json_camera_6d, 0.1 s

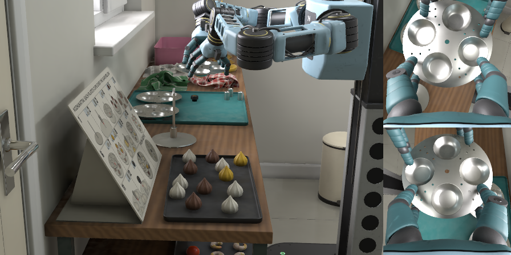R 38 -229 1954, -4 95 -30, -100 -3 5, 108, tips 19 -62 131, 19 63 131, -19 63 131, -19 -63 131. L 53 -195 1848, -18 61 77, 95 -8 29, 108, tips 19 62 131, 19 -62 131, -19 -63 131, -19 63 131. Base. Camera 564, 1 -95 -30
{"right": {"position": [0.038, -0.229, 1.954], "rotation": [-0.038, -0.299, -0.954, -0.999, -0.026, 0.047], "gripper": 0.108, "thumb": [0.019, -0.062, 0.131], "index": [0.019, 0.063, 0.131], "middle": [-0.019, 0.063, 0.131], "ring": [-0.019, -0.063, 0.131]}, "left": {"position": [0.053, -0.195, 1.848], "rotation": [-0.236, -0.785, 0.573, 0.955, -0.077, 0.288], "gripper": 0.108, "thumb": [0.019, 0.062, 0.131], "index": [0.019, -0.062, 0.131], "middle": [-0.019, -0.063, 0.131], "ring": [-0.019, 0.063, 0.131]}, "base": [0.000, 0.000, 0.000]}

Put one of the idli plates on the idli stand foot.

{"right": {"position": [0.014, -0.221, 1.892], "rotation": [-0.033, -0.304, -0.952, -0.999, -0.027, 0.044], "gripper": 0.108, "thumb": [0.019, -0.062, 0.131], "index": [0.019, 0.062, 0.131], "middle": [-0.019, 0.054, 0.134], "ring": [-0.019, -0.055, 0.134]}, "left": {"position": [0.029, -0.188, 1.791], "rotation": [-0.237, -0.784, 0.574, 0.955, -0.078, 0.287], "gripper": 0.108, "thumb": [0.019, 0.062, 0.131], "index": [0.019, -0.062, 0.131], "middle": [-0.019, -0.049, 0.135], "ring": [-0.019, 0.054, 0.133]}, "base": [0.000, 0.000, 0.000]}
